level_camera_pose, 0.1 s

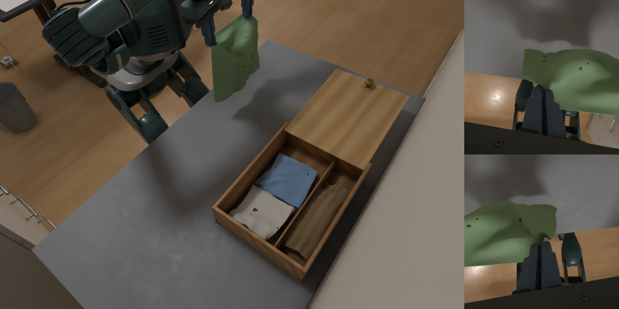R -88 471 729, 5 100 6, -55 7 -83, 3. L 15 473 859, -5 100 -5, -66 -7 -75, 3. Base. Camera 739, -5 80 59, 100 6 0
R478618432505600506445507417003 L504618465495600495434493425003 B500500500

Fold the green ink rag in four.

R476620433504600506445507417004 L501620466495600495434493425005
